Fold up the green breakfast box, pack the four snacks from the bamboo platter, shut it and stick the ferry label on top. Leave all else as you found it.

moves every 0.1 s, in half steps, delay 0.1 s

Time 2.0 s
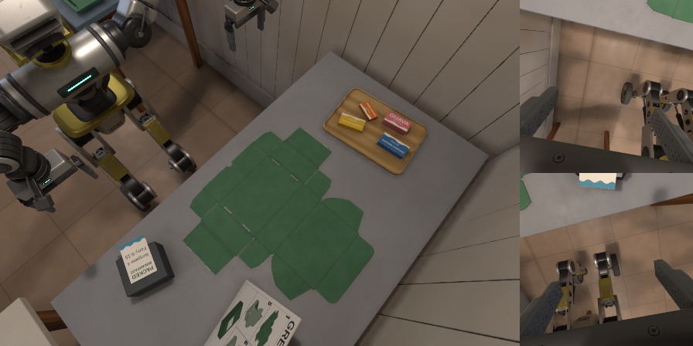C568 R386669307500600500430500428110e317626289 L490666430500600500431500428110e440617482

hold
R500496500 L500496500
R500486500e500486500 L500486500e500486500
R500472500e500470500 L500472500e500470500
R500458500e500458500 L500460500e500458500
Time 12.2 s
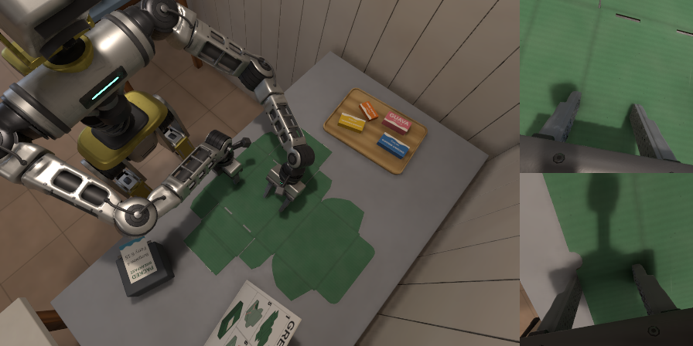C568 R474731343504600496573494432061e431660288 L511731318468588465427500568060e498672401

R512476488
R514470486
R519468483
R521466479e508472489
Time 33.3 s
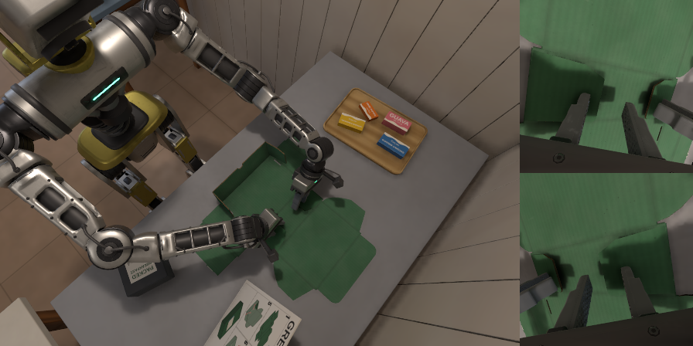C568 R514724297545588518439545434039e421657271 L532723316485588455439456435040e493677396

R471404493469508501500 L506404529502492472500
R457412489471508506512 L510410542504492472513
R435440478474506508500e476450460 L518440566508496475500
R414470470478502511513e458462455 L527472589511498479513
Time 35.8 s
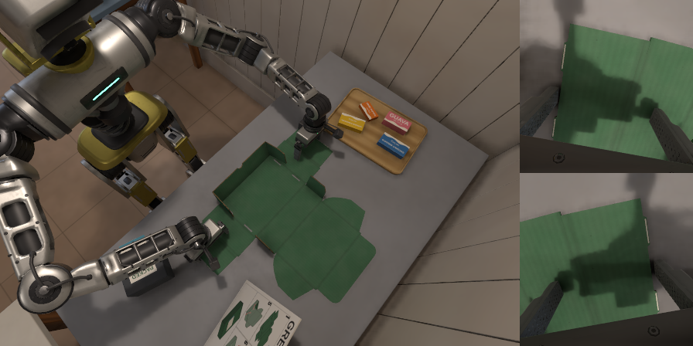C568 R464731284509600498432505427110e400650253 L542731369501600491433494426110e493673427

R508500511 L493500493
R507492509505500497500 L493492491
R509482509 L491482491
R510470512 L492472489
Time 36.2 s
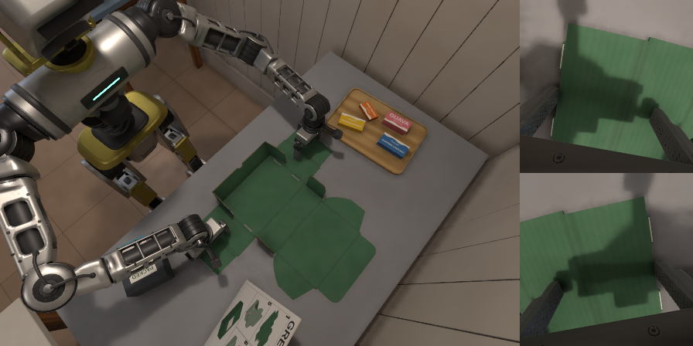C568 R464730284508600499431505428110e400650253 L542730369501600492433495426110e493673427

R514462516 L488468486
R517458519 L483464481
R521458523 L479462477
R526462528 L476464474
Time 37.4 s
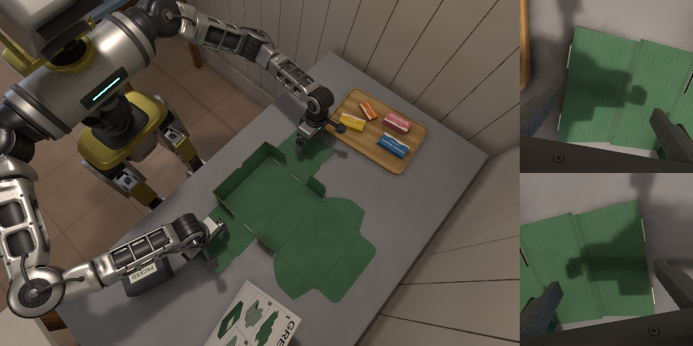C568 R463728284510600500432507427110e398649251 L543728370500600491432493427110e494672428

R500520500
L500500500
hold
R502500502
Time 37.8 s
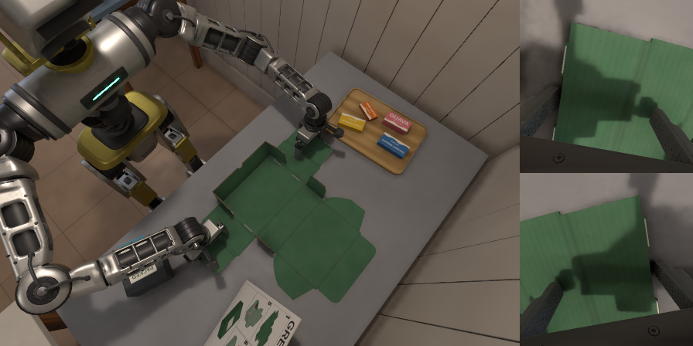C568 R463731284510599500432507427110e398650252 L543731370500600490432493427110e493673427

R507502507498500500500 L495502495498500498500
R510500512496500499487 L489500490499500496487
R509480509493500493500 L491480493493500493500
R512456512493500483474 L488460488483500491475
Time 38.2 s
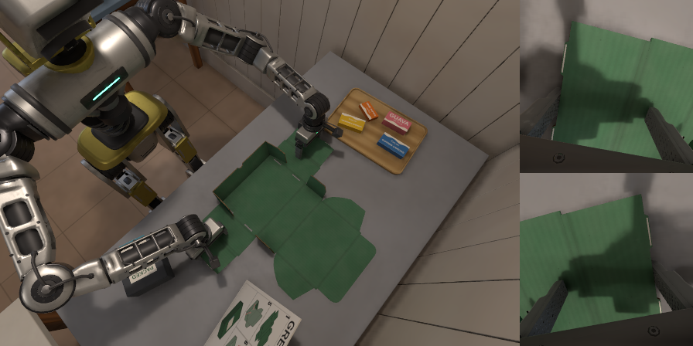C568 R464730284511599497431505427098e399650252 L543729370504599489432495426098e492673429

R514448516489500478500 L486452486479498489500
R527452533490500474466 L474464474477500490467
R521474523486502484500e516492502 L483478479484500485500
R514486514481502491469 L484488483491500480469
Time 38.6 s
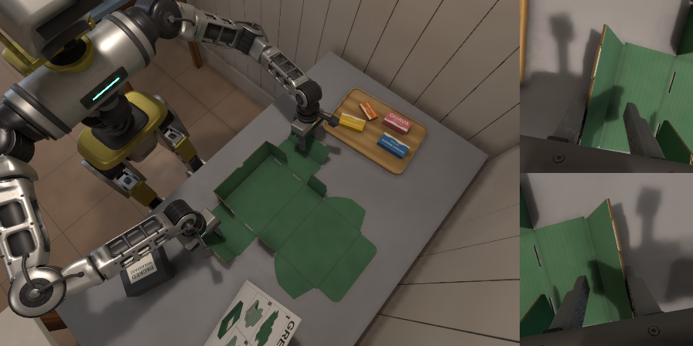C568 R466720287525596487432508427041e399647251 L541720367515596477432493427042e489671438

R511496510479500495500 L486498488495498479500
R509502509480500497500 L489504490497498481500
R505504507488500498500 L495504493498500490500
hold
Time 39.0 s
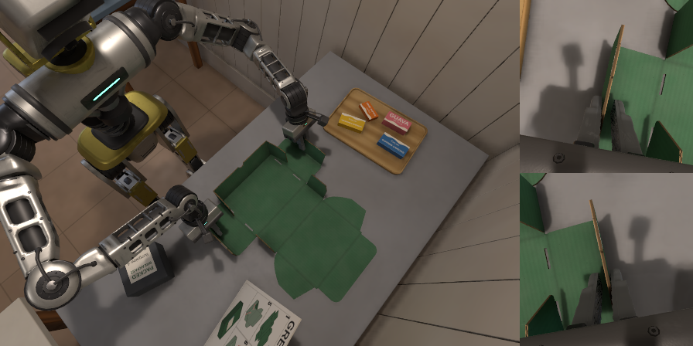C568 R468720289527593475432500427012e404648254 L539720365527593475432500426013e486672441

hold
R500502500500500500488 L498500500500500500487
hold
R502500502
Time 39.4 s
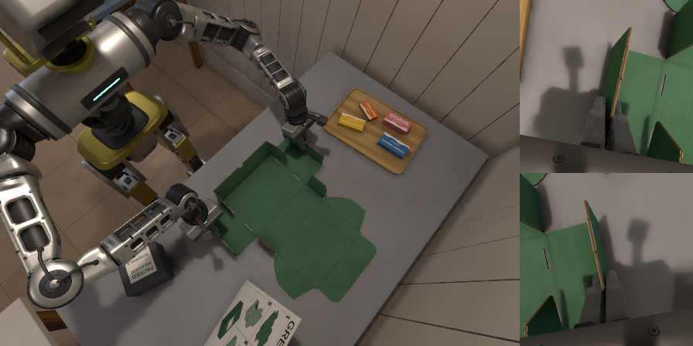C568 R468720289527593474432500427002e404648254 L539720366528593475432501426002e486672441

L497502495
R503496505500500498500 L497498495
R507478507499500496500 L493480493496500499500
R511456510497500493500 L489460490494500497500
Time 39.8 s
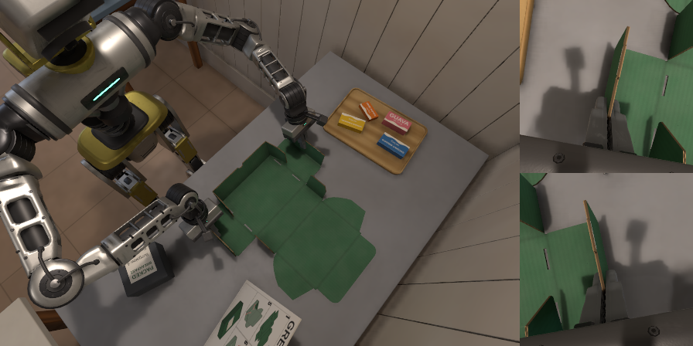C568 R468719289527593473431499427002e405647254 L539718365529592475432501426002e487672441

R516446517495500491500 L484450483492500497500
R521448520495500491500 L481450479490500496500e507486507
R527452524497498491500 L476456474490500496500
R530458529497498491500 L473460467
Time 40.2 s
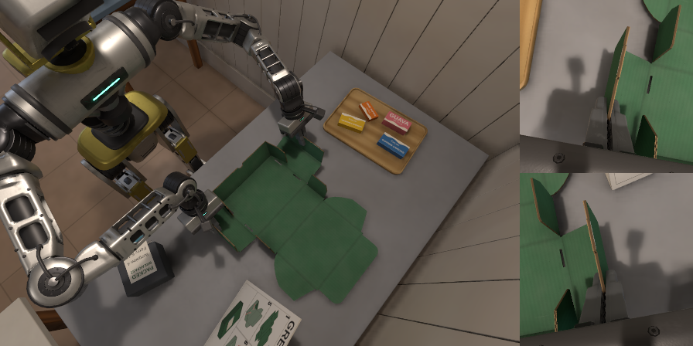C568 R470708292530590470431498427002e409643255 L535708362533590473433502426002e488669442

R535466534497500491500e537486520 L467466463492502499500
R541472537e541488525 L466474458490500498500
R544480539498498490500e538496526 L464482456490500498500
R541488537498498490525e536502528 L466488456490500498525
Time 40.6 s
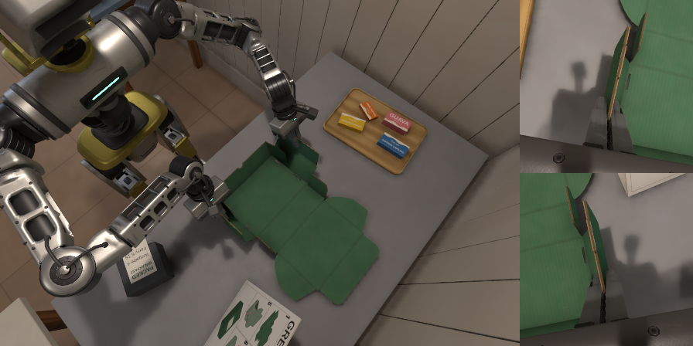C568 R477701300531590468431498427002e417640260 L529701356533590472433502426002e490671438

R529498523 L479496468
R515502508 L492502485
hold
R498494500499500496503 L502494502496500497503
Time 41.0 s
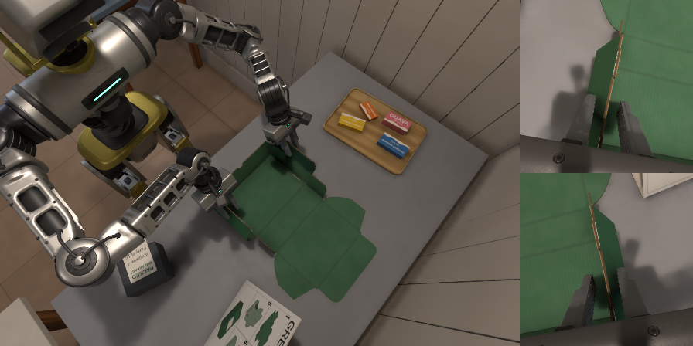C568 R480701303534589468432500427027e420641262 L526701352534589469433500426027e489673436

R490480488493500493500 L513480510493500493500
R481462479488500488503 L521462520488500486503
R476452474486500484500 L524452526484502483500
R480456473488500486500 L517454521486502486506
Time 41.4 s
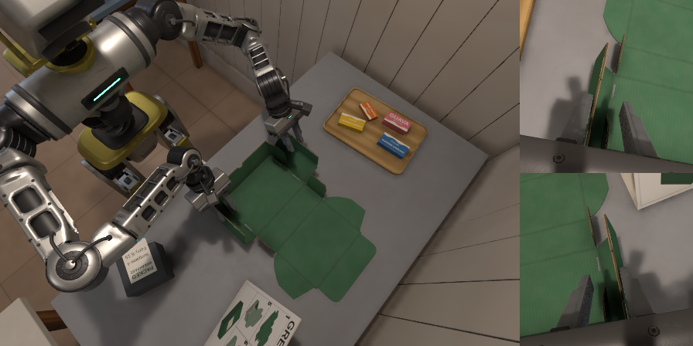C568 R477694299541583462432501427033e416638259 L529694355541583462432500426033e488669443

R511484467496500497500 L486478486
R548512465509500509500e502490500 L449502448500498502509
R565528462514500514500 L434520427505498507500
R567526462516500515500 L434530429509500507515
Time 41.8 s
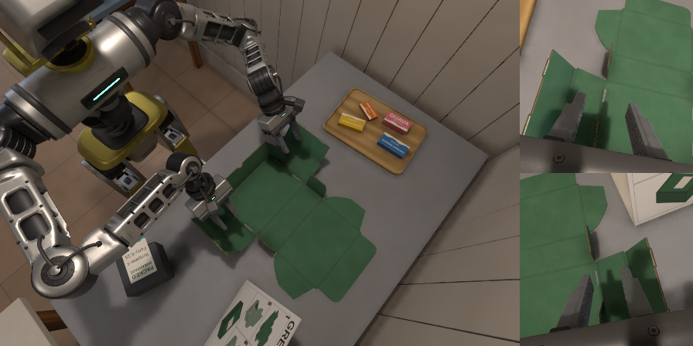C568 R484694292538585465432500427033e416636258 L522693347542582461433499426048e489674435

R564526465516500517500 L437546436511502510500
R566526466516500517500 L444564443514500514520
R566530466516500515500 L458582457517500519500
R560534467516500515500 L474592474521500521522
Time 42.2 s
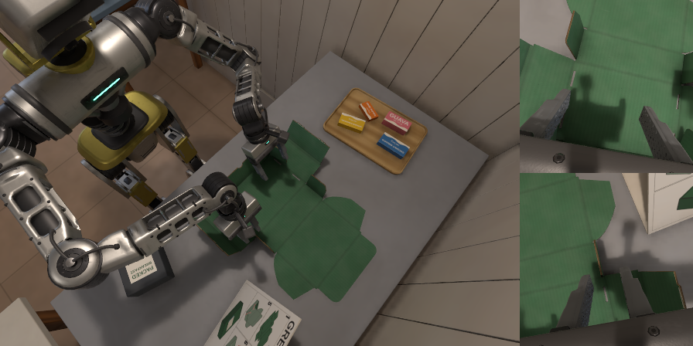C568 R499700284527593475431500427033e421639263 L511706335533589469432500426083e487682419

R544550477518498517500 L486600488523500524500
R528560486518498517500 L495596495521500521500
R515542494511500510500 L498562500512500514500
R504516499
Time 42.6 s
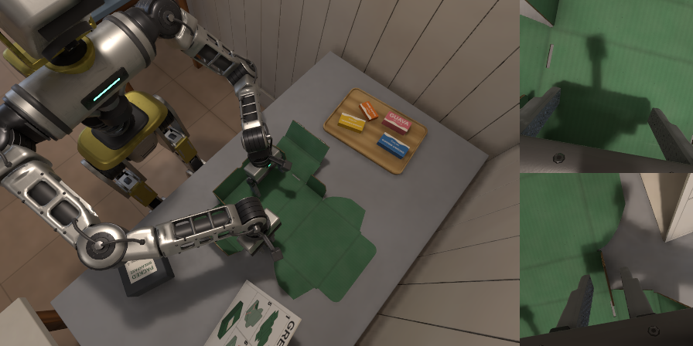C568 R506710280516598485432500427033e428644272 L509724333519596482433500426105e485685412

hold
hold
R503534505507498509494 L502526500500502500500
R505564509512498514500 L502550502
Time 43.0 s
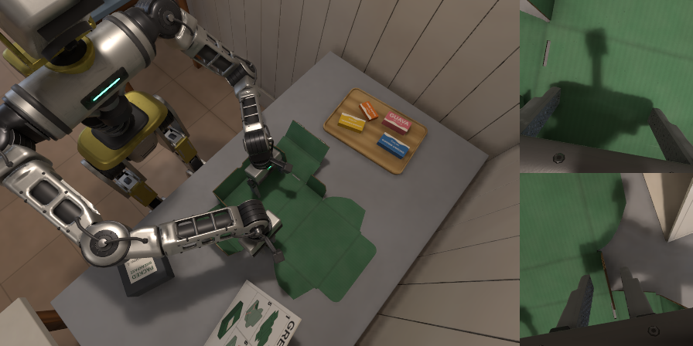C568 R506713281514598487432500427029e429645274 L509726333519596482432500426105e485685413

R505560509510498512494 L502552502
R503534505507500507500 L500536502
R502514502503500505494 L500526500
hold
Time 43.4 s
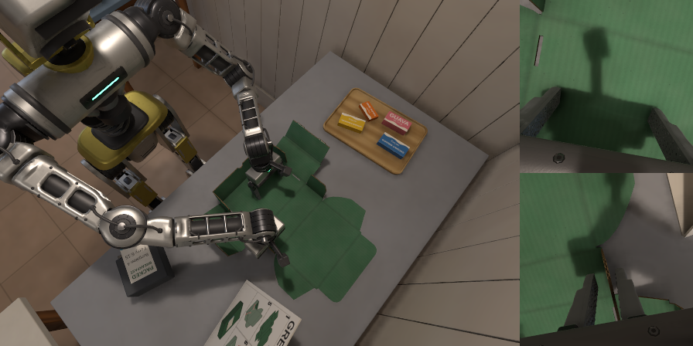C568 R506721282508599493432500426017e433650282 L509731333520596482432500427105e483686413

hold
R502502498500500500494 L500526502502500502500
hold
R504502499500500500497
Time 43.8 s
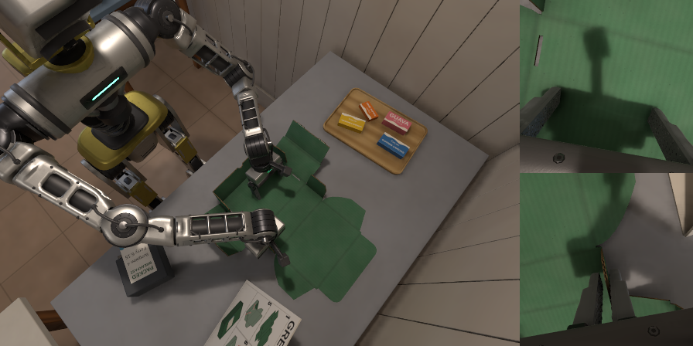C568 R506721282508599493433500426011e432650282 L509731333520596482432500427105e483686413

hold
R502502498500500500497
hold
R500500500
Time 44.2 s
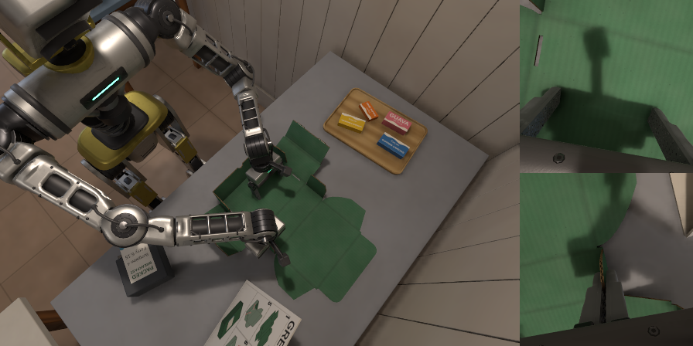C568 R506721282508599493432500426002e432650281 L509731333520596482432500427105e483686413

R488490510e489488478
R474480522
R469476532495500495504
R470478534489498490500 L502526500
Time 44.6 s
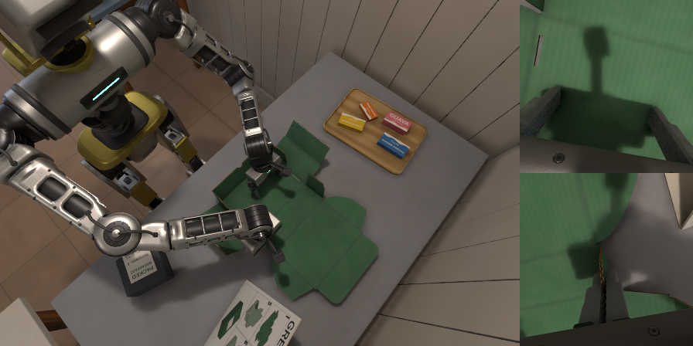C568 R502719285512599489431500428002e428648274 L509731333519597482431500428105e483686413

R475486531482496485500
R481490529481496481500
R482494527479496479500
R481498529479496479500e488494486
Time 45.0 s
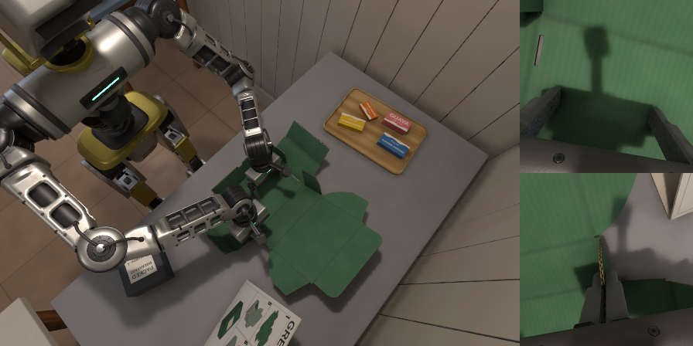C568 R498717289527592473431499428002e423647268 L508731333519597482431500428105e483686413

R477504533486496484500
R472512538495496493500
R465526545507496507500
R462538547517496519500
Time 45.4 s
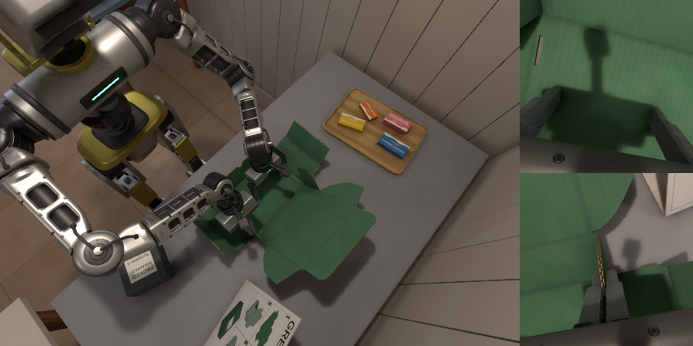C568 R492718294535587466431500428002e422648267 L508731333519597482431500428105e483686413

R472534536517496519500
hold
R496518512
hold
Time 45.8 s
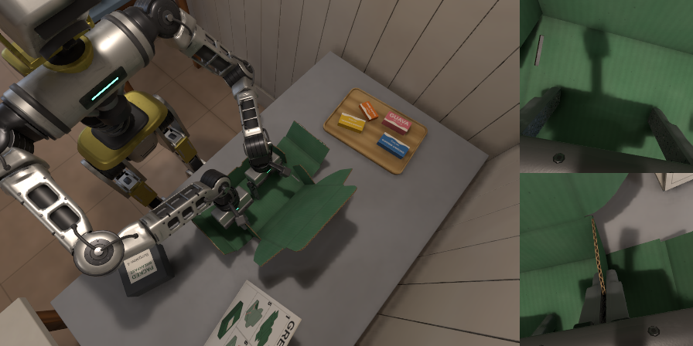C568 R490720297531590470431500428003e422650267 L508731333519596482431500428105e483686413

R498516510505496505490
R492522515507496507500
R486530522511496510500
R482536527514496514500
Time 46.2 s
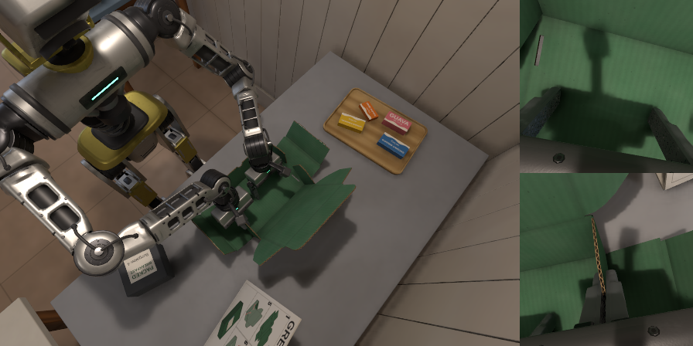C568 R489721297531591471431500428003e421650267 L508731333519596482431500428105e483686413

R479540529516496517500
R482542527516496517500
R482542526516496517500 L504520501500496500490
R487536520 L504488503498500498500
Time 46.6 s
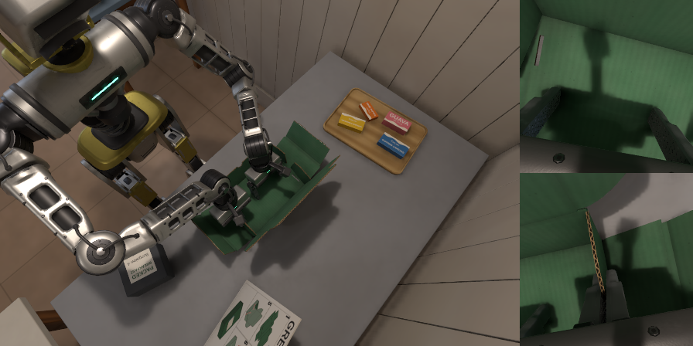C568 R486725300526593475431500428003e421652268 L508731333519596482431500428097e483686413

Re501504504 L501448504495502495467
L507414505488502488500
L513408510482500483470
L521416520481500481500
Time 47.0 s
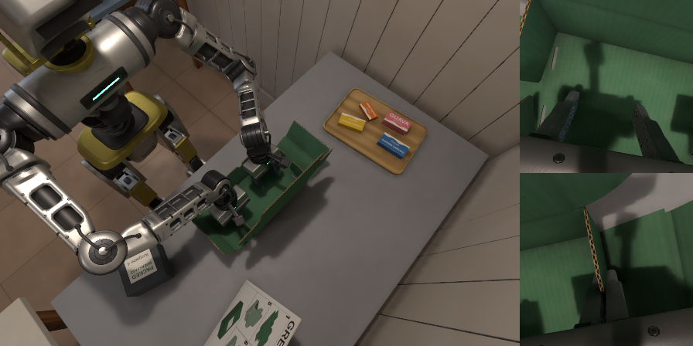C568 R485726301524594477431500428002e421652268 L509716335527593474430500429035e486684418

L530424529481500481490
L546448544482500483500
L558476554486500488496
L556508555489500490500
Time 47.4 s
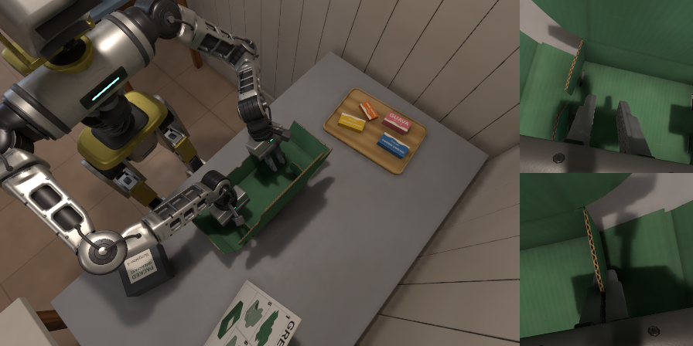C568 R485726301524594477431500428002e421652268 L518705344538585463430500429021e486678433

L546528546491500493500
L526526526
hold
L502502500
